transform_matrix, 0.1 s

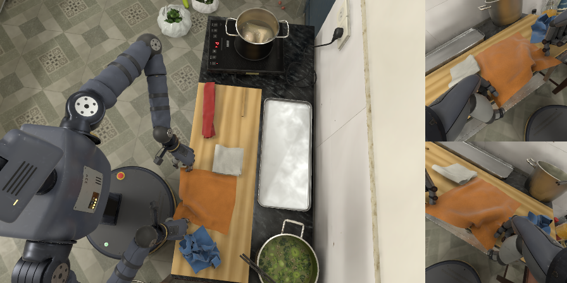R 348 -38 778, -15 26 -95, 99 9 -13, 17, tips 15 24 124, 15 69 126, 6 44 74, -10 40 66, -21 39 60. L 337 172 778, -17 -25 -95, -98 17 13, 17, tips 15 -24 125, 15 -69 126, 7 -44 74, -10 -40 66, -22 -39 59. Base. Camera 484 -89 2007, -2 31 -95, 99 11 1
right matrix: -0.049 0.987 -0.153 0.348 0.961 0.089 0.263 -0.038 0.273 -0.134 -0.953 0.778; gripper: 0.017; thumb: 0.015 0.024 0.124; index: 0.015 0.069 0.126; middle: 0.006 0.044 0.074; ring: -0.010 0.040 0.066; little: -0.021 0.039 0.060
left matrix: -0.127 -0.977 -0.171 0.337 -0.952 0.168 -0.255 0.172 0.278 0.131 -0.952 0.778; gripper: 0.017; thumb: 0.015 -0.024 0.125; index: 0.015 -0.069 0.126; middle: 0.007 -0.044 0.074; ring: -0.010 -0.040 0.066; little: -0.022 -0.039 0.059
base: 0.000 0.000 0.000

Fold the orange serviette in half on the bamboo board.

right matrix: -0.048 0.986 -0.158 0.342 0.962 0.088 0.260 -0.042 0.271 -0.140 -0.953 0.776; gripper: 0.018; index: 0.015 0.070 0.126; middle: 0.006 0.044 0.073; ring: -0.010 0.041 0.066
left matrix: -0.124 -0.976 -0.180 0.335 -0.953 0.168 -0.252 0.172 0.276 0.140 -0.951 0.775; middle: 0.006 -0.044 0.073; ring: -0.010 -0.040 0.065; little: -0.021 -0.039 0.059
